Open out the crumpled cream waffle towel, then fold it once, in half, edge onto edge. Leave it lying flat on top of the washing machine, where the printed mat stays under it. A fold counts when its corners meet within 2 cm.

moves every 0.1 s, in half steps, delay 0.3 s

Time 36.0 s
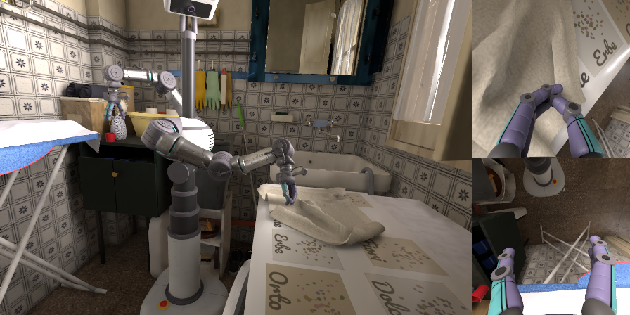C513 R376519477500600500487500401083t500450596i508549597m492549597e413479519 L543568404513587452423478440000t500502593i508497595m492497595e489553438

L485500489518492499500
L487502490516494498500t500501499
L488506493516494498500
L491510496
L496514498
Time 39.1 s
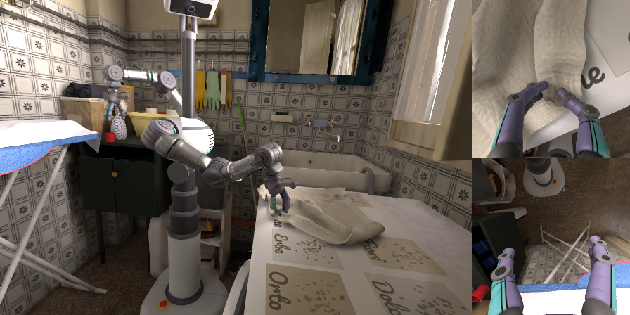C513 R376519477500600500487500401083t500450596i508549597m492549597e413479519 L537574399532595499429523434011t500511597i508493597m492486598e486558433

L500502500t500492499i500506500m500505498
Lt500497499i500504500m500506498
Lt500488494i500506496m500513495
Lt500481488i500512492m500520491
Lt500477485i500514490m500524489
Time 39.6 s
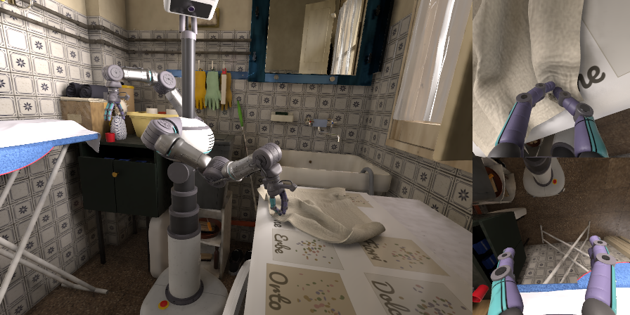C513 R376519477500600500487500401083t500450596i508549597m492549597e413479519 L536574399532595505430527434003t500507598i508500597m492487599e487557432

hold
Li500511493m500519491
hold
hold
hold
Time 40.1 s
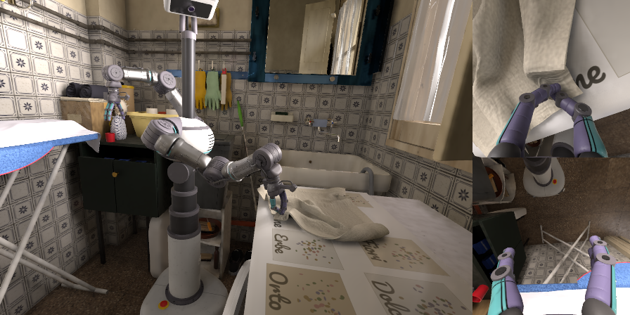C513 R376519477500600500487500401083t500450596i508549597m492549597e413479519 L536574399532595505429527435000t500503595i508506594m492493597e487557432

L491488490487494499500
L481478477475488498500
L475476472470486498500
L475478472470486498500
L473488467470486498500
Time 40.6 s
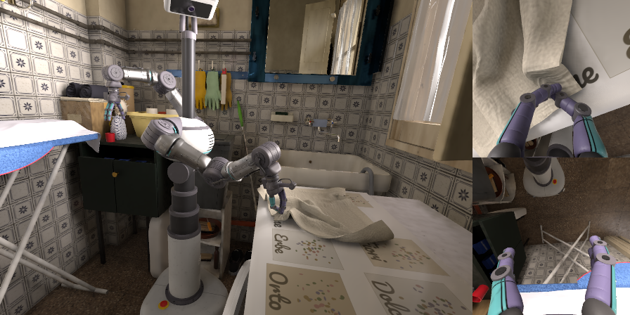C513 R376519477500600500487500401083t500450596i508549597m492549597e413479519 L534572396532595497433521429000t500502595i508506594m492493597e486558432

L468496463468486498500
L466500462468486498500t500482487
L466504462470486498500
L467508465473486497500i500508494
L471508466475488498500
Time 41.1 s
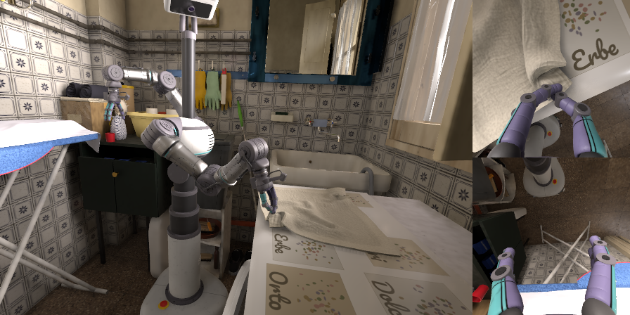C513 R376519477500600500487500401083t500450596i508549597m492549597e413479519 L526569387536590474443500418000t500502595i508507593m492493597e481566429

L475510472481492499500
L480514476487494499500
L481516477489494500500
L483514480489494500500
L489508489
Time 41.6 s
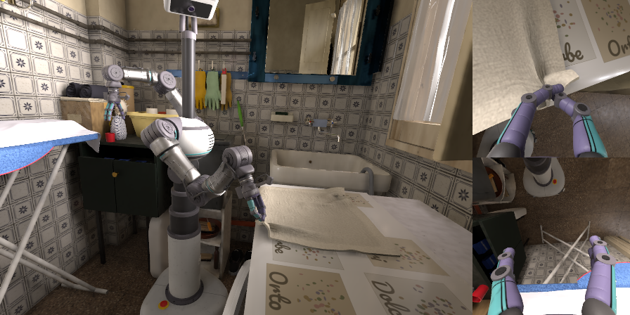C513 R376519477500600500487500401083t500450596i508549597m492549597e413479519 L518572377541582460452482414000t500501595i508508592m492493597e473573425

hold
hold
hold
hold
Li500506496
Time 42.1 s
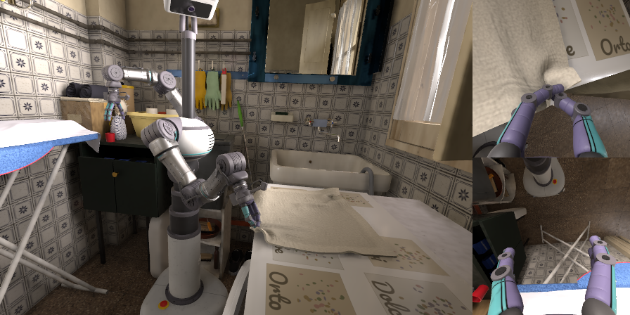C513 R376519477500600500487500401083t500450596i508549597m492549597e413479519 L516574375542580458454479414000t500501595i508508592m492493597e470575424

hold
L500492504499500497500
L499464517497498492500
L498438532495496487500
L497434542496496483500
L498440551497494481500
L499448560497492481500
L498456566497492481500
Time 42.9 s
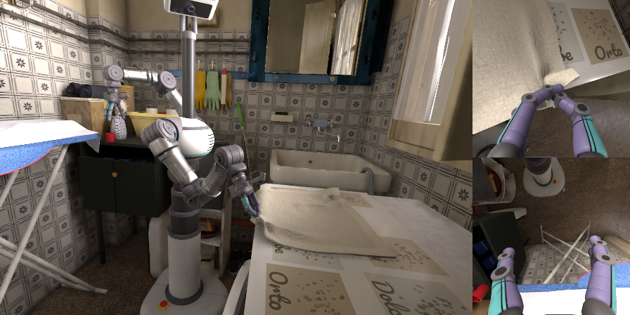C513 R376519477500600500487500401083t500450596i508549597m492549597e413479519 L516564380549576457454480414000t500501595i508508592m492493597e472574427

L497464570496492483500
L498474573498492484500
L499484575501492487500
L498494577501490492500
L497504579499490491500e472518536
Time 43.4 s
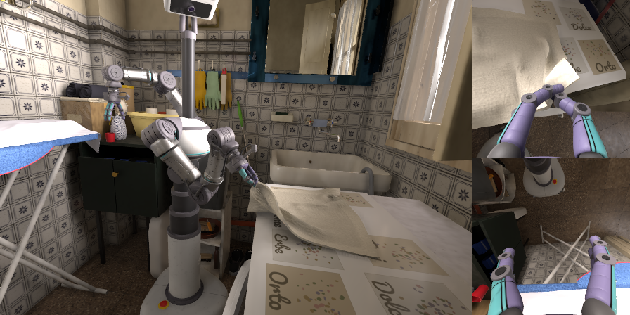C513 R376519477500600500487500401083t500450596i508549597m492549597e413479519 L516552398564565459457485411000t500501595i508508592m492493597e473574436

L498512577500490494500e461524525
L499524574503492499500e460524512
L499534569505492504500e459522515
L499542565504492506500e458520523
L499544560503492508500e459520511
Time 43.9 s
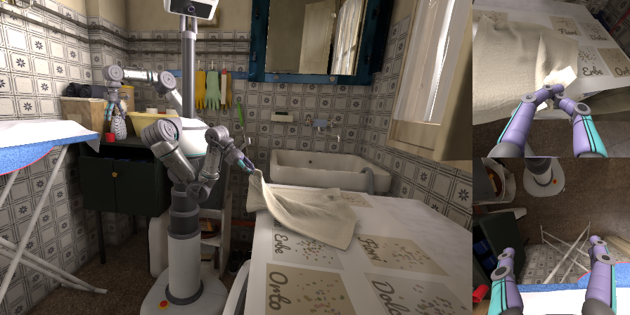C513 R376519477500600500487500401083t500450596i508549597m492549597e413479519 L515552419572560465464489407000t500501595i508508592m492493597e465579445

L498542545502494510500e471514497
L501538529503498512500e481508499
L501538522503498514500e485506505
L501532518503498512500
L501516509
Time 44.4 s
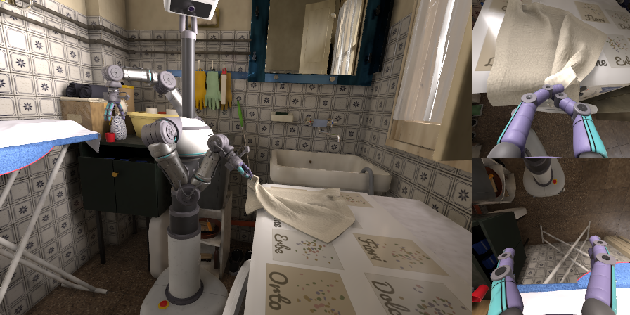C513 R376519477500600500487500401083t500450596i508549597m492549597e413479519 L515564435570566471471490405000t500501595i508508592m492493597e456583447

L499504502
hold
L500500500
hold
hold
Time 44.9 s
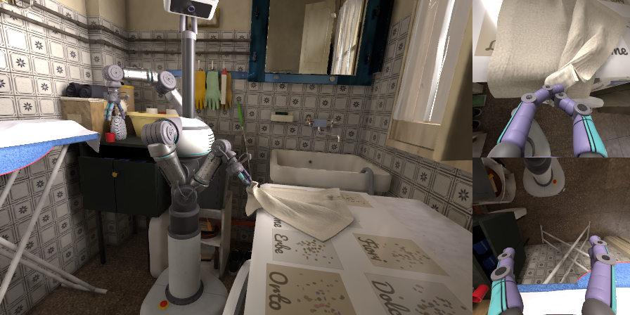C513 R376519477500600500487500401083t500450596i508549597m492549597e413479519 L515570438565571473472490405000t500501595i508508592m492493597e454584448

L499506502501498503500
L497514503505496504500
L497516503507496505500
L497516503505496504500
L496518505506496502500
L497516503506496502500
L499510502
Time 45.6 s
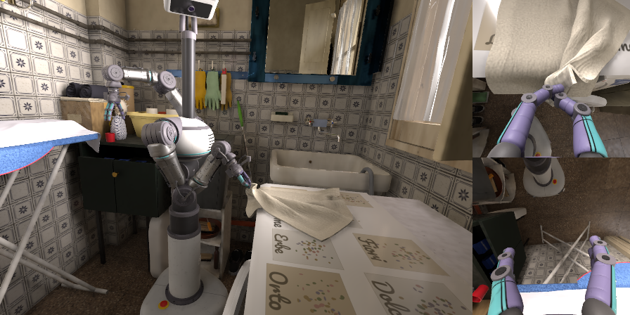C513 R376519477500600500487500401083t500450596i508549597m492549597e413479519 L514573439564574478475492403000t500501595i508508592m492493597e452585449

hold
hold
hold
hold
hold
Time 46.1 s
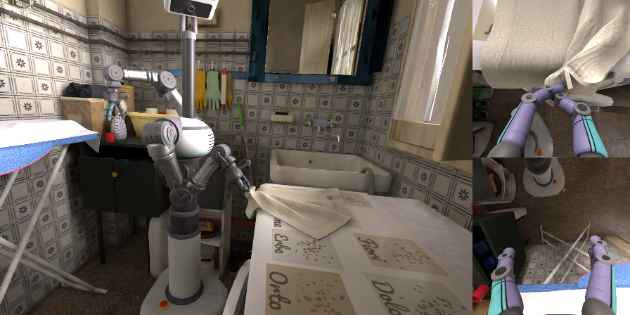C513 R376519477500600500487500401083t500450596i508549597m492549597e413479519 L514575439563575481477494403000t500501595i508508592m492493597e450585449

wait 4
Lt500484489i500505496m500518491
Lt500496496i500492502m500506496
Lt500517502i500477505m500488500
Lt500529502i500463505m500478500
Lt500532502m500477500
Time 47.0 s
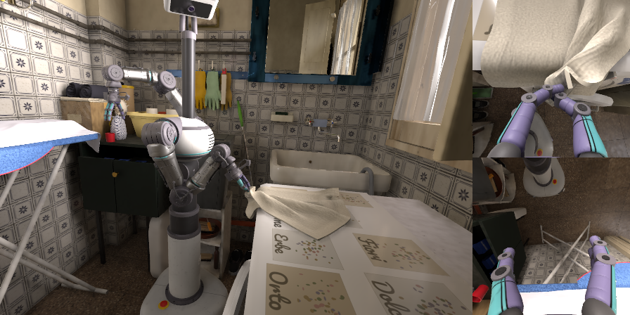C513 R376519477500600500487500401083t500450596i508549597m492549597e413479519 L514575439563575481477494403000t500501594i508507592m492492597e450585449

Lt500519499i500478500m500485499
Lt500507499m500494499
Lm500499500
hold
hold
